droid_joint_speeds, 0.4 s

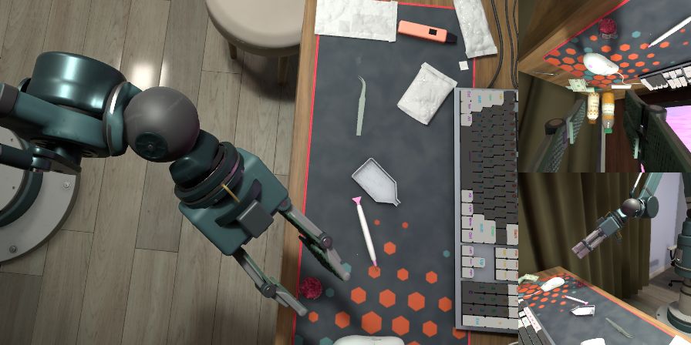R joints -43 35 145 -39 48 50, 827 554 195, 81 12 -57, -15 99 0, 61. Torso joints 130. Camera 775 505 914, -15 12 -98, 61 79 0

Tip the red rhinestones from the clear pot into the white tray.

[0.00, -0.01, -0.01, 0.00, 0.00, 0.00, 0.63, -0.088]
